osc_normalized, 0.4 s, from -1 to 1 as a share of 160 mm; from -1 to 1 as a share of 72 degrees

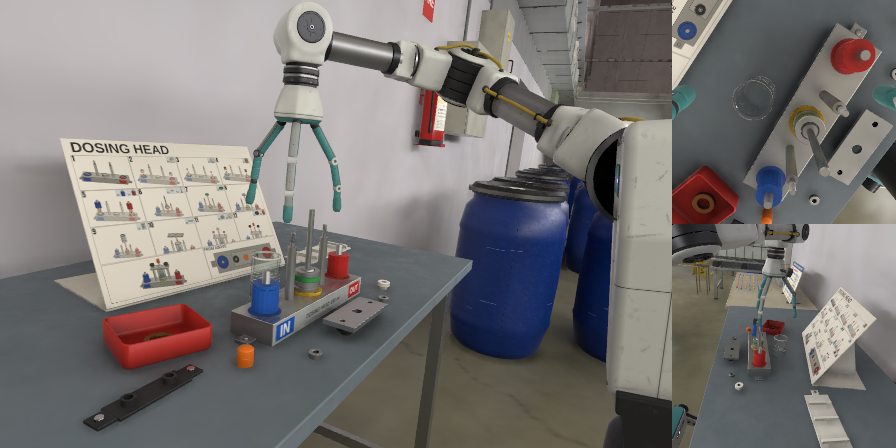R 566 -55 182, 0 0 -100, -100 -4 0, 171, tips 0 -92 200, 80 46 200, -80 46 200. Base. Camera 113 584 308, 48 -85 -19, -86 -51 9

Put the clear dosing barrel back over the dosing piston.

[0.069, 0.002, -0.064, 0.000, 0.000, 0.000, -0.54, 0.000, 0.101, 0.001, -0.078, -0.043, 0.002, 0.085, -0.050, 0.001, 0.000, 0.000, 0.000]
